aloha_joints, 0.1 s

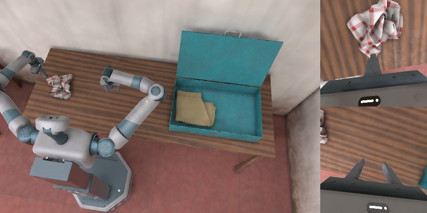R joints 113 39 -100 121 103 -80 74, 523 -142 1059, 10 8 -99, 10 -99 -7, 70. L joints 93 57 -102 76 99 -79 -75, 660 481 894, -1 -9 -100, -100 6 0, 0. Torso joints 688. Base. Camera -274 -590 2601, 42 5 -91, 14 -99 1
[1.616, 0.989, -1.784, 1.328, 1.721, -1.383, -1.311, 0.00, 1.978, 0.686, -1.752, 2.103, 1.791, -1.390, 1.291, 0.54, 0.688, 0.000, 0.000, 0.000]

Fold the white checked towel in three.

[1.615, 0.986, -1.789, 1.336, 1.702, -1.375, -1.299, 0.12, 1.978, 0.686, -1.752, 2.103, 1.791, -1.390, 1.291, 0.54, 0.688, 0.000, 0.000, 0.000]
